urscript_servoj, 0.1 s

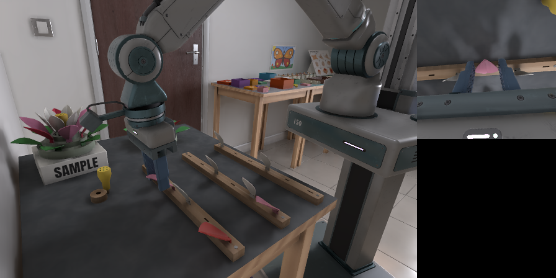R joints -8 53 1 79 -2 54 -6, 639 85 834, -11 -3 -99, 27 -96 0, 37. Torso joints 513. Base. Camera 700 497 1080, -35 -86 -37, -93 36 2
servoj([-0.1409, 0.9211, 0.0196, 1.3864, -0.0412, 0.9466, -0.0977])
rq_move(169)
set_torso([0.513])
set_base([0.000, 0.000, 0.0000])

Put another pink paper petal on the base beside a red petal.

servoj([-0.1408, 0.9160, 0.0198, 1.3870, -0.0409, 0.9508, -0.0977])
rq_move(171)
set_base([0.000, 0.000, 0.0001])
